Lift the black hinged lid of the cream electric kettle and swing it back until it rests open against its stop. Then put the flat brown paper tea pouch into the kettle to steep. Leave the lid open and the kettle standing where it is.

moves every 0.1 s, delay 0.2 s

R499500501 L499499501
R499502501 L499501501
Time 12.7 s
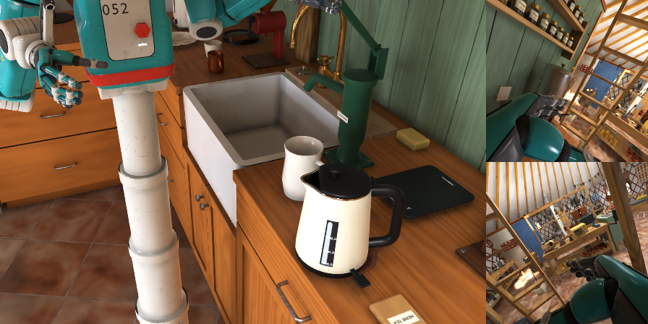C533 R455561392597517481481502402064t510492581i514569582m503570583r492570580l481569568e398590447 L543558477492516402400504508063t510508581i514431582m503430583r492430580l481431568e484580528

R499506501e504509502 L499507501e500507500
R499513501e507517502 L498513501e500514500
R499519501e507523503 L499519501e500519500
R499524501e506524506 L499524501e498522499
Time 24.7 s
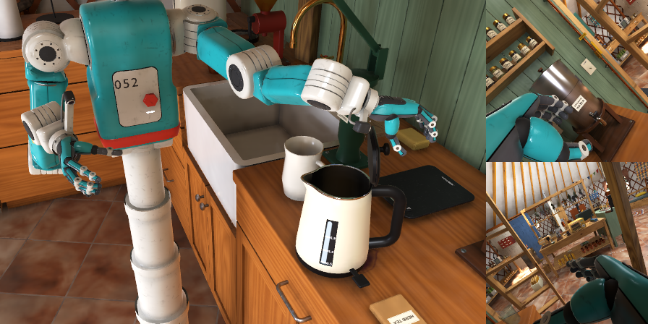C533 R455597392597517481481503402064t510492581i514569582m503570583r492570580l481569568e406628451 L570588393549586486413548491034t510491582i514447583m503447583r492446580l481445572e511579443

hold
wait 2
R499501501 L498501503
R499505501e502505498 L498505503e499499499
R499509501e503511497 L498509504e500507499
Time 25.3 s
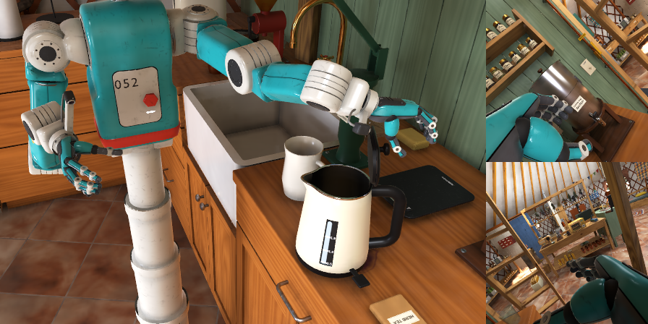C533 R455597392597517481481503402064t510492581i514569582m503570583r492570580l481569568e406628451 L570588393549586486413548491034t510491582i514447583m503447583r492446580l481445572e510577443

R499513501e503515497 L497513504e500514500
R499517501e503518498 L498517504e500518500
R499521501e502521499 L498521504e500523499
R499524501e502522500 L497524504e501526500
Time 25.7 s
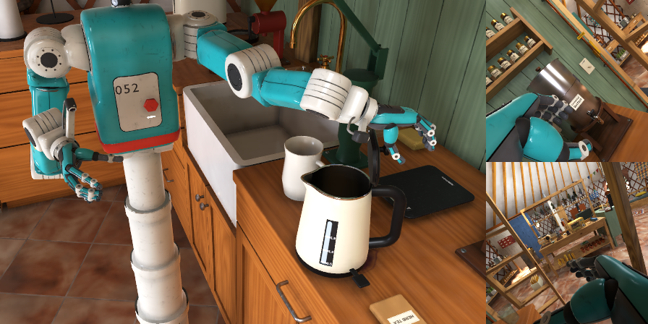C533 R455601392597517481481503402064t510492581i514569582m503570583r492570580l481569568e406632451 L570592392549586486413548491034t510491582i514447583m503447583r492446580l481445572e510580443

R499525501e501522502 L497525504e501527500
R499524502e501521501 L498524504e500525499
R499522502e502521499 L498521504e500522499
R499520501e502521497 L497520504e500521499
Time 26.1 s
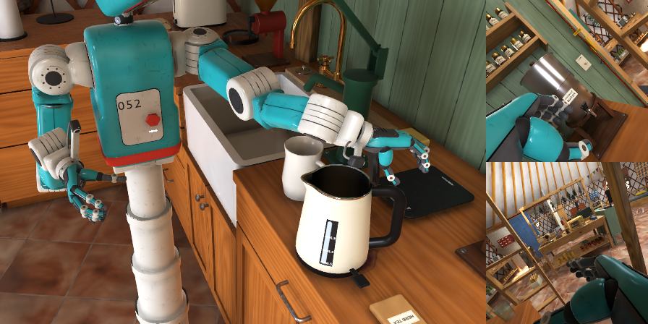C533 R455611392597517481481503402064t510492581i514569582m503570583r492570580l481569568e407641452 L570602392549586486413548491034t510491582i514447583m503447583r492446580l481445572e511591443

R499520501e502521497 L498520504e500522499
R499521501e502521498 L498521503e500522499
R499520501e502521497 L498520503e501521499
R499520501e502521497 L498521503e501521499
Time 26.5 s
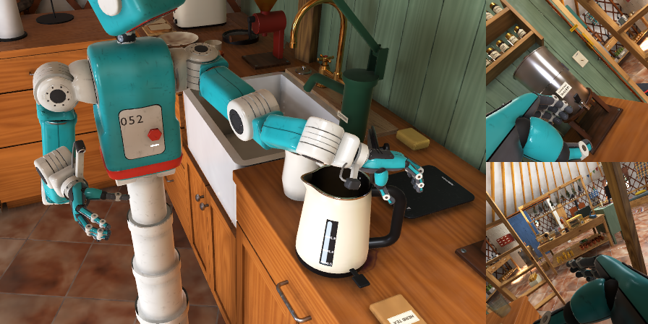C533 R455620392597518481481503402064t510492581i514569582m503570583r492570580l481569568e407650453 L570612393549586486413548491034t510491582i514447583m503447583r492446580l481445572e511602443

R499520501e502521497 L498520503e500521499
R499520501e502521497 L498519504e500521499
R499521501e501521498 L498521504e500522499
R500521501e501521498 L498521503e500522499
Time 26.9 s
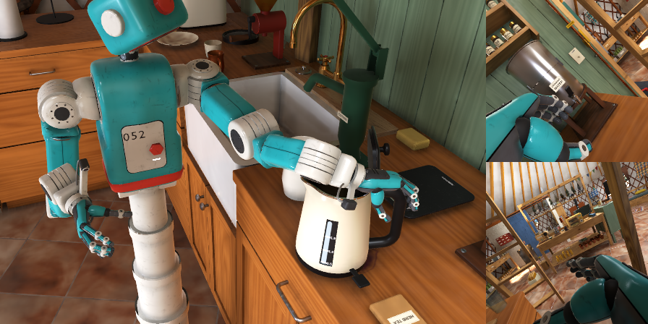C533 R455629392597518481481503402064t510492581i514569582m503570583r492570580l481569568e407660453 L570621392549586486413548491034t510491582i514447583m503447583r492446580l481445572e511612442

R500520502e502521497 L498520503e500520499
R499519502e502521497 L498518503e501520498
R499520501e502521497 L498520503e501521499
R499520501e502521497 L498520503e500521498
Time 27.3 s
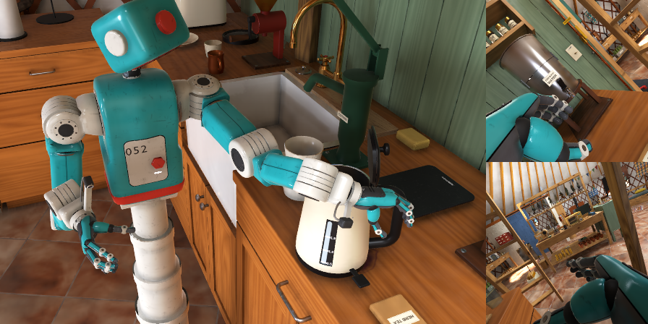C533 R455638392597518481481503402064t510492581i514569582m503570583r492570580l481569568e407669453 L570630392549586486413548491034t510491582i514447583m503447583r492446580l481445572e512623442

R499521501e502521498 L498521502e500521498
R499520501e502521497 L498520502500500500500e500521498
R499520501e501521497 L498520503e501521498
R499520501e501521497 L498520503e501522498
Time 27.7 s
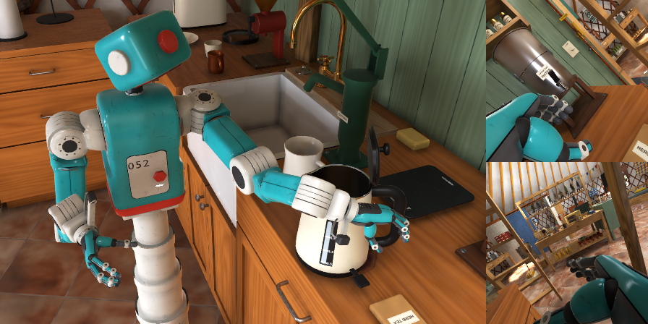C533 R455647392597517481481503402064t510492581i514569582m503570583r492570580l481569568e408678453 L570639392549586486413548491034t510491582i514447583m503447583r492446580l481445572e512633442

R499520501e502521497 L499520503e501522498
R499521501e502522498 L499521502e500522498
R500521501e502522498 L498521502e500523498
R500521501e503522497 L498520502e500523498
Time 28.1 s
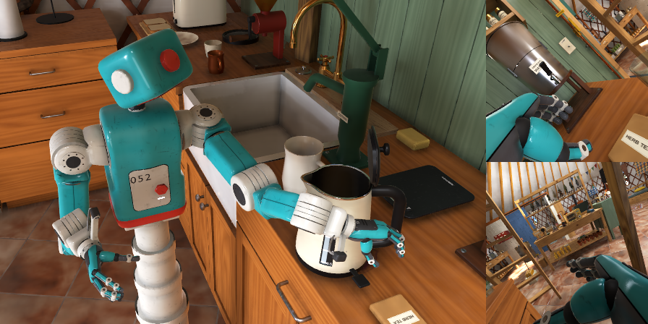C533 R455656392597518481481503402064t510492581i514569582m503570583r492570580l481569568e408687452 L570647393549586486413548491034t510491582i514447583m503447583r492446580l481445572e512644442

R499522500e503522498 L499520502e501523498
R499523500501500500500e503522498 L499520502e501523498
R500523500e502522497 L498519503e500523498
R500520500501500500500e502521494 L498517503e500521497
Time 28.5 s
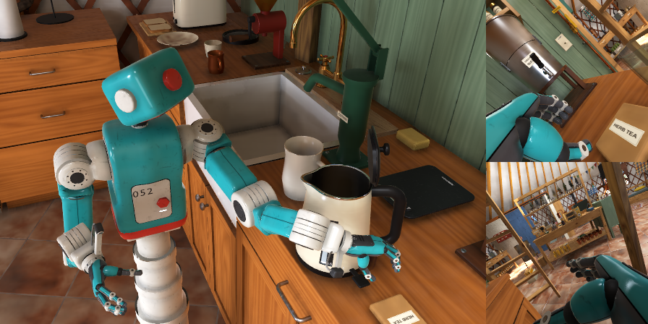C533 R455665392597518481481503402064t510492581i514569582m503570583r492570580l481569568e409696452 L570657393549586486413548491034t510491582i514447583m503447583r492446580l481445572e513654441

R500516500e502519493 L498513502e500517497
R499511500e502513495 L499509502e500511498
R499507501e501507497 L499505502e500505499
Re501501499
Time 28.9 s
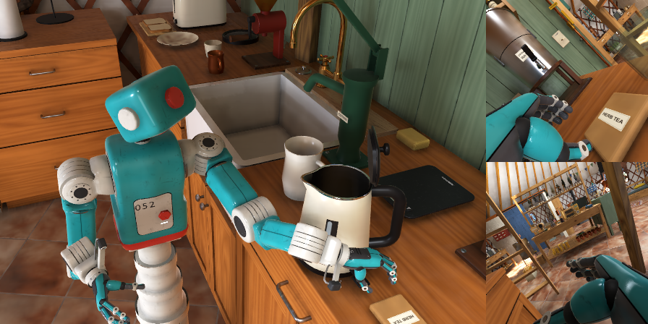C533 R455674391597518482481504402064t510492581i514569582m503570583r492570580l481569568e409705451 L569664393548586486413548491034t510491582i514447583m503447583r492446580l481445572e513664440

hold
hold
hold
hold
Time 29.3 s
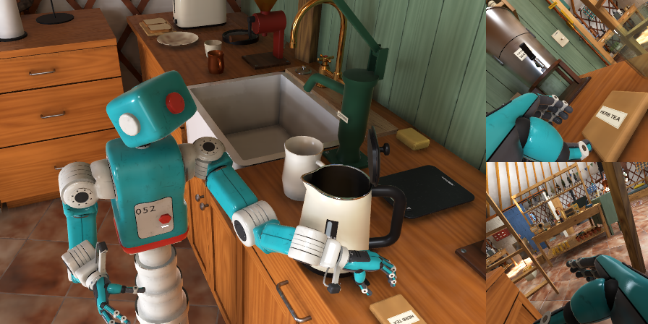C533 R455676392597518482481504402064t510492581i514569582m503570583r492570580l481569568e409707451 L569665393549586486413548491034t510491582i514447583m503447583r492446580l481445572e513666440

L502508499501501506500r500501500l500501500
L504517496502503512500
L504520495501503513500
L504518495501503511500
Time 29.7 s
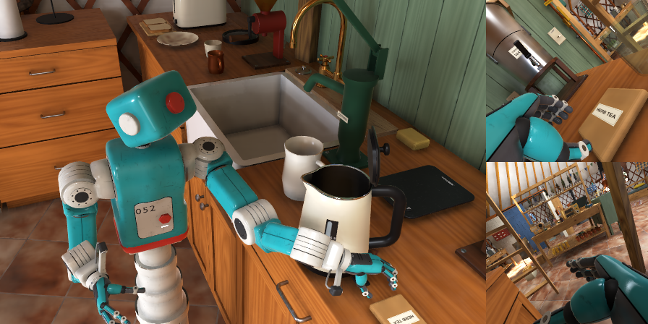C533 R455676391597518482481504402064t510492581i514569582m503570583r492570580l481569568e409707451 L570668392543589487410543493034t510491582i514447583m503447583r492446580l481445572e513665440

L502516498501502509500t500499500
L498515502501501506500
L497512505e500506501
L497507505
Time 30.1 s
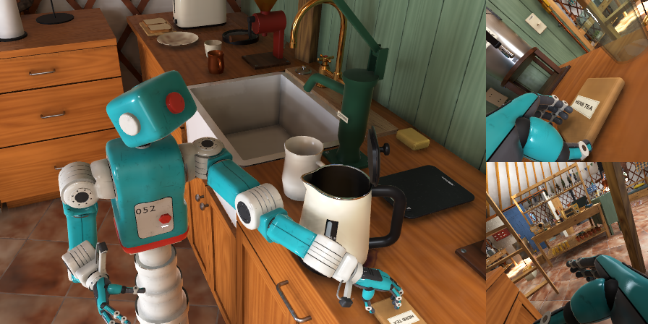C533 R455676391597518482481504402064t510492581i514569582m503570583r492570580l481569568e409707451 L572676389529595487404529497034t510491582i514447583m503447583r492447580l481446572e515653439

hold
hold
hold
hold
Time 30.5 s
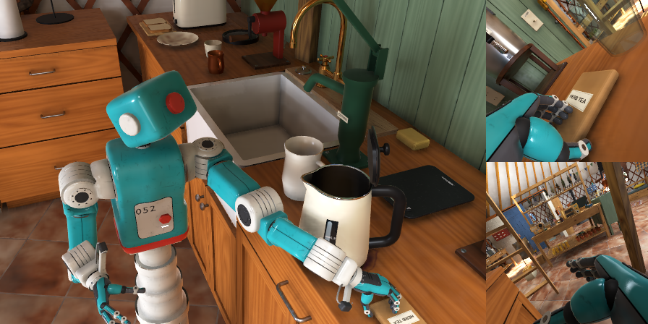C533 R455676392597518482481504402064t510492581i514569582m503570583r492570580l481569568e409707451 L572678390528595488404528497034t510491582i514447583m503447583r492447580l481446572e515655439

L498500502500500499500t500495500i500505500m500505500r500505500l500506500
L499500501500500497500
L498500502500500496500t500495500i500505500m500505500r500505500
L497500503500499495500t500496500i500505500m500505500r500505500l501505500
L497500503500499494500t500496500i500505500m500505500r500505500l501505500
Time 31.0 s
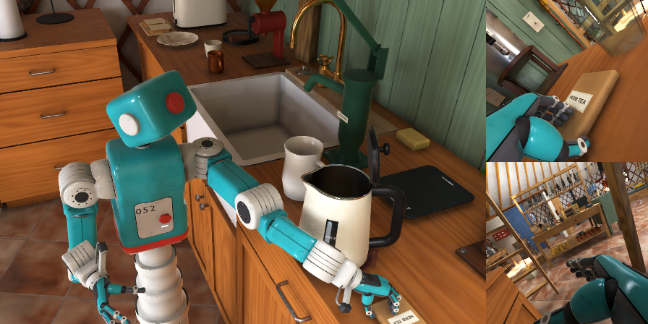C533 R455676392597518482481504402064t510492581i514569582m503570583r492570580l481569568e409707451 L572678389530594488405530497027t510488582i514450583m503450583r492450580l481451572e515653439

L497501503500499493500t500495500i500505500m500505500r500506500l500505500
L497501503500499491500t500495500i500505500m500506500r500506500l500505500
L496501503499499490500t500495500i500505500m500506500r500506499l500505500
L497501503499499493500t499495500i500506500m500507499r500507499l500505500
